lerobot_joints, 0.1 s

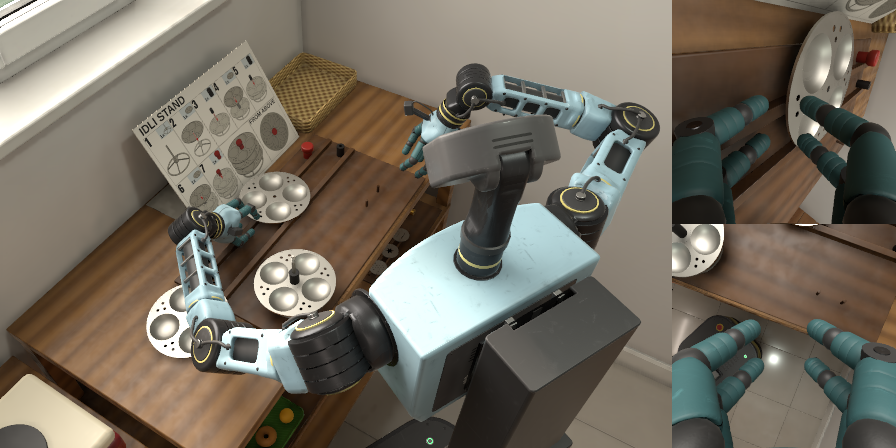R joints 86 72 -72 125 -83 76 -86, 441 -192 242, 26 35 -90, 76 -65 -4, 36, tips 19 -26 131, 19 26 131, -19 26 131, -19 -26 131. L joints 42 25 -33 62 -100 61 -59, 639 134 44, 36 -68 -64, 30 -57 77, 24, tips 19 20 131, 19 -20 131, -19 -20 131, -19 20 131. Torso joints 685. Base. Camera -296 444 1127, 57 -34 -75, -52 -86 0
{"right_j1.pos": 85.7, "right_j2.pos": 72.2, "right_j3.pos": -72.1, "right_j4.pos": 124.8, "right_j5.pos": -83.1, "right_j6.pos": 76.1, "right_j7.pos": -85.7, "right_grip.pos": 32, "right_thumb_x.pos": 18.6, "right_thumb_y.pos": -26.0, "right_thumb_z.pos": 130.9, "right_index_x.pos": 18.6, "right_index_y.pos": 26.0, "right_index_z.pos": 130.8, "right_middle_x.pos": -18.6, "right_middle_y.pos": 26.0, "right_middle_z.pos": 130.8, "right_ring_x.pos": -18.6, "right_ring_y.pos": -25.9, "right_ring_z.pos": 131.1, "left_j1.pos": 42.0, "left_j2.pos": 24.9, "left_j3.pos": -32.7, "left_j4.pos": 62.0, "left_j5.pos": -100.2, "left_j6.pos": 60.9, "left_j7.pos": -59.2, "left_grip.pos": 21, "left_thumb_x.pos": 18.6, "left_thumb_y.pos": 19.9, "left_thumb_z.pos": 130.9, "left_index_x.pos": 18.6, "left_index_y.pos": -20.0, "left_index_z.pos": 131.0, "left_middle_x.pos": -18.6, "left_middle_y.pos": -20.0, "left_middle_z.pos": 131.0, "left_ring_x.pos": -18.6, "left_ring_y.pos": 19.8, "left_ring_z.pos": 131.3, "t1.pos": 685.2, "forward.pos": 0.0, "left.pos": 0.0, "turn_left.pos": 0.0}

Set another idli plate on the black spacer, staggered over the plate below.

{"right_j1.pos": 85.7, "right_j2.pos": 72.2, "right_j3.pos": -72.1, "right_j4.pos": 124.8, "right_j5.pos": -83.1, "right_j6.pos": 76.1, "right_j7.pos": -85.7, "right_grip.pos": 32, "right_thumb_x.pos": 18.6, "right_thumb_y.pos": -26.5, "right_thumb_z.pos": 131.0, "right_index_x.pos": 18.6, "right_index_y.pos": 26.6, "right_index_z.pos": 130.8, "right_middle_x.pos": -18.6, "right_middle_y.pos": 26.1, "right_middle_z.pos": 130.7, "right_ring_x.pos": -18.6, "right_ring_y.pos": -25.8, "right_ring_z.pos": 131.2, "left_j1.pos": 43.3, "left_j2.pos": 23.0, "left_j3.pos": -33.3, "left_j4.pos": 59.1, "left_j5.pos": -100.6, "left_j6.pos": 60.1, "left_j7.pos": -60.0, "left_grip.pos": 21, "left_thumb_x.pos": 18.6, "left_thumb_y.pos": 20.0, "left_thumb_z.pos": 130.8, "left_index_x.pos": 18.6, "left_index_y.pos": -19.8, "left_index_z.pos": 130.8, "left_middle_x.pos": -18.6, "left_middle_y.pos": -19.8, "left_middle_z.pos": 130.8, "left_ring_x.pos": -18.6, "left_ring_y.pos": 19.9, "left_ring_z.pos": 131.2, "t1.pos": 685.2, "forward.pos": 0.0, "left.pos": -0.2, "turn_left.pos": 0.0}
